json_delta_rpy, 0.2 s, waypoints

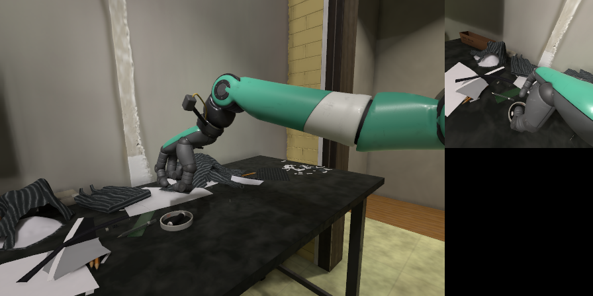R 667 207 845, -5 32 -95, 99 10 -2, 15, tips 24 33 134, 26 83 135, 8 55 93. Camera 194 430 1036, 76 -62 -18, -64 -77 -4

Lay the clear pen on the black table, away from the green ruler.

{"arm": {"position": {"x": 13.4, "y": 44.4, "z": -43.5}, "rotation": {"roll": 5.8, "pitch": -0.2, "yaw": 1.4}, "grip": 0.10, "thumb": {"thumb_x": 0.1, "thumb_y": 1.7, "thumb_z": -0.6}, "index": {"index_x": 0.0, "index_y": -3.1, "index_z": -0.4}, "middle": {"middle_x": -0.2, "middle_y": -0.7, "middle_z": 0.4}}}
